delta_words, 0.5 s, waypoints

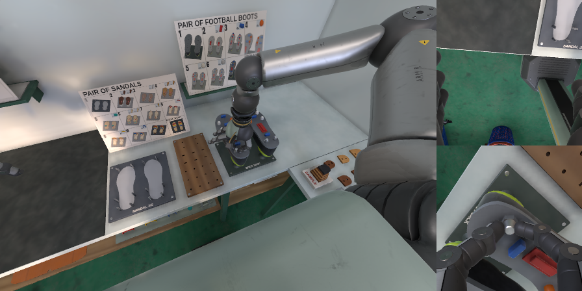R 73 512 369, -1 100 0, -91 -1 41, 8, tips 0 -13 146, 23 104 128, 0 12 144, -23 103 128. L -539 329 146, 0 100 0, 93 0 36, 126, tips 0 76 145, 23 -74 147, 0 -74 147, -23 -74 147. Base. Head -21 53. Camera 661, 0 80 60, 100 0 0

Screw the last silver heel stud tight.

R left 1 down 2 cw 48 close 8t500507498i500500500m500491496r500500500 L right 0 B500500500
